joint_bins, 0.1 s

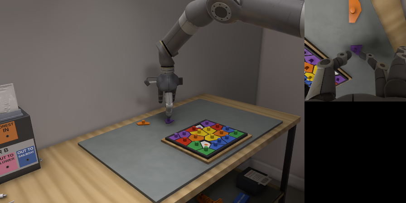R joints -10 68 -39 65 23 71 2, 748 -118 67, 0 0 -100, 61 -79 0, 20, tips 0 -23 175, 30 120 161, 0 21 178, -30 124 157. Torso joints 872. Base. Camera 136 787 487, 58 -75 -32, -80 -60 -4

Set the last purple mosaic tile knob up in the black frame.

128 128 128 128 128 128 128 35 128 128 128 128 128 128 128 128 128 128 128 128 128 128 128 128
